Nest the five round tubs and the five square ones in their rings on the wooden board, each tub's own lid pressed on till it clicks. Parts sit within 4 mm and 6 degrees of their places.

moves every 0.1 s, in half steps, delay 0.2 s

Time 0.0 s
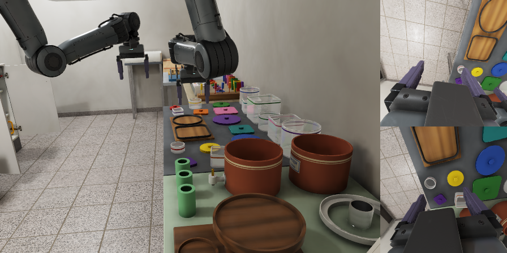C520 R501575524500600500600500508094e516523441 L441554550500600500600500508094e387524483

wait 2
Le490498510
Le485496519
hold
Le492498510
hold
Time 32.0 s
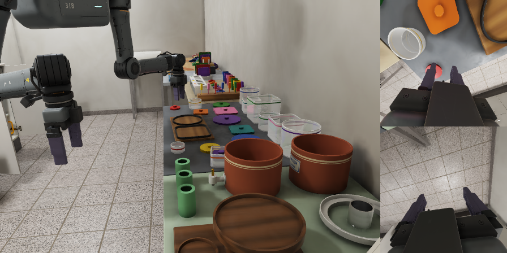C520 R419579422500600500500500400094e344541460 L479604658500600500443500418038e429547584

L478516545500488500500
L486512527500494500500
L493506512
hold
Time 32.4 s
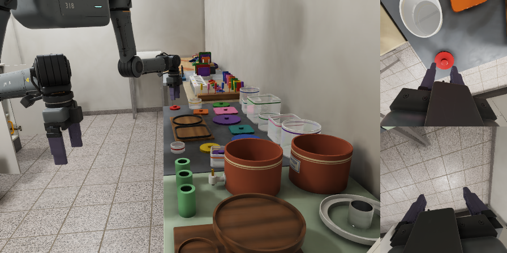C520 R419579422500600500500500400094e344541460 L474608669500600499451500413038e430547591

hold
hold
L500510496
L498522489
L497538490
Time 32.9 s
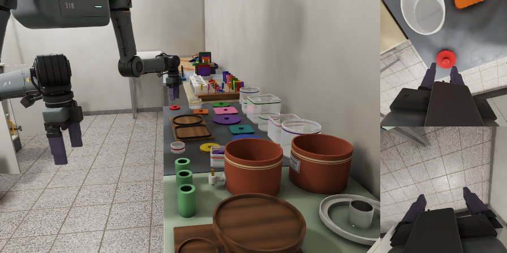C520 R419579422500600500500500400094e344541460 L474608670500600500451500413038e430547591

L500548496
L500540500
L500526500
L500512500
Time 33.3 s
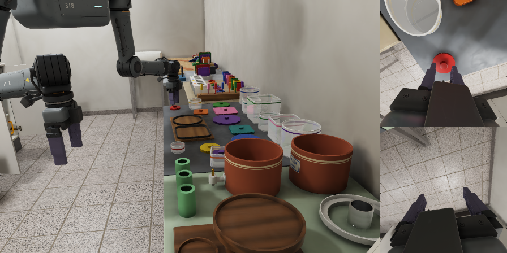C520 R419579422500600500500500400094e344541460 L473617668500600500451500413038e428547592

hold
hold
L500500500500498500478
hold
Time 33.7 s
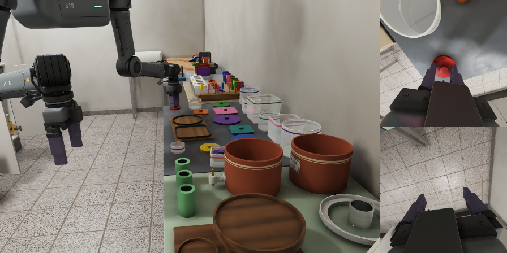C520 R419579422500600500500500400094e344541460 L473619668500600500451500413038e428547593

L500500500500500500500
hold
L500500500
hold
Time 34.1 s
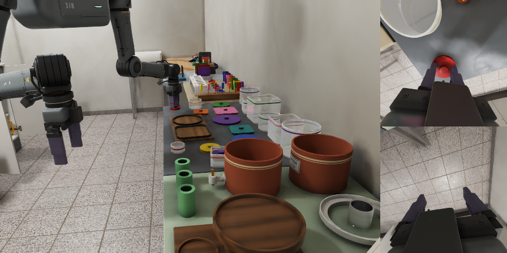C520 R419579422500600500500500400094e344541460 L473619668500600500451500413021e428547593

hold
hold
L500500500500500500494
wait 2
L500488500
L501474498
L507466492500504500500
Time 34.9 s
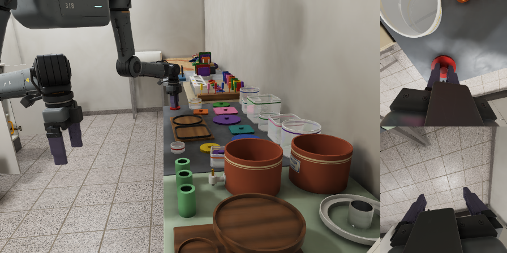C520 R419579422500600500500500400094e344541460 L473618668500600500452500413020e428547592

L515466484500506500500
L523474473500510500500
L530480460500516500500
L544488442500522500500
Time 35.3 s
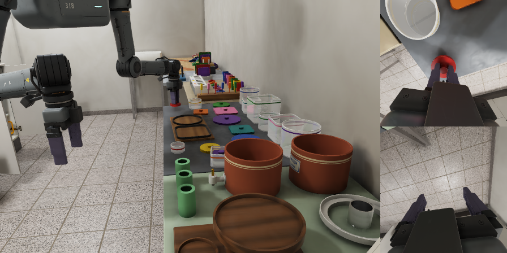C520 R419579422500600500500500400094e344541460 L476612666500600500449500414020e428547589

L555494425500526500500
L557494413500530500500
L554494405498532499500
L548494403498532499500
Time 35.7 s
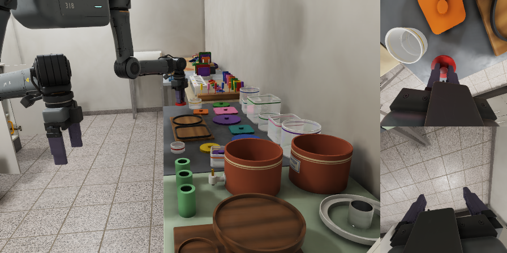C520 R419579422500600500500500400094e344541460 L486609651500600501434501425020e426547584

L542494401498532499500
L537494398500532500500
L533494397500532500500
L527494395498532499500
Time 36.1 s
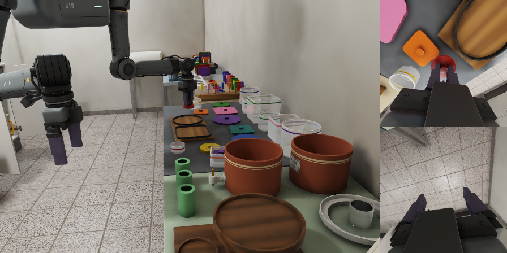C520 R419579422500600500500500400094e344541460 L497607626500600501416500446020e421547580

L521494395498532499500
L516496392500532500500
L511494393499532502500
L505494393497532501500
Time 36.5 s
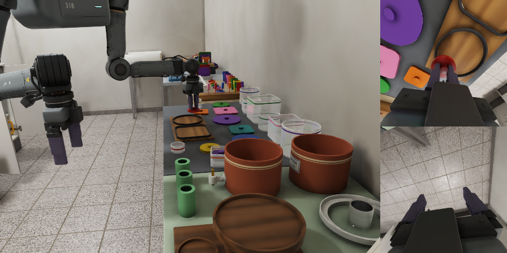C520 R419579422500600500500500400094e344541460 L502606606500600501406500466020e416547579

L498494392498532499500
L492494392498532499500
L485494394500532500500e487498517
L481494394500532500500e491500518
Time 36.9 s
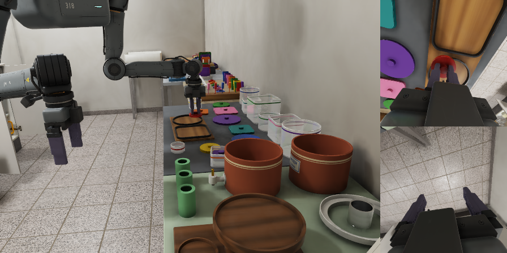C520 R419579422500600500500500400094e344541460 L502605578500600500400500493020e413546580

L476494394497532501500e498500512
L471494397497532501500e502500507
L465494397500532500500e506500507
L459494401500532500500e508502507
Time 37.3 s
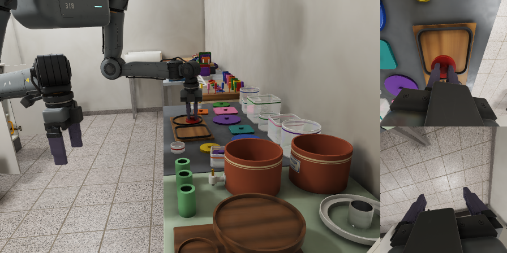C520 R419579422500600500500500400094e344541460 L497603555500600500402500518020e412546584

L456494404500530500500e510502502
L453496411500528500500e511500500
L454498420497526501500e510500497
L459508435497524501500
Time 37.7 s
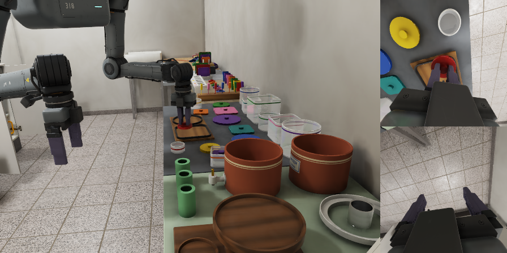C520 R419579422500600500500500400094e344541460 L488602536501600501408500538020e415547586

L464518448500522500500
L473516464500514500500
L481512476499508502500
L490506488
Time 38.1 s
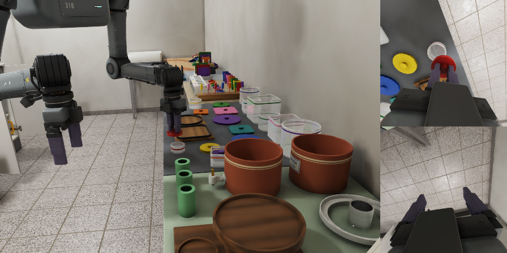C520 R419579422500600500500500400094e344541460 L479605522500600501416500554020e419547587

hold
hold
hold
L510506495
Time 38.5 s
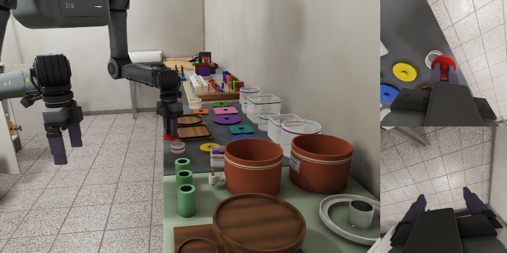C520 R419579422500600500500500400094e344541460 L478605520500600500417499556020e419547586

L521510491
L528514487
L526520488
L516522493
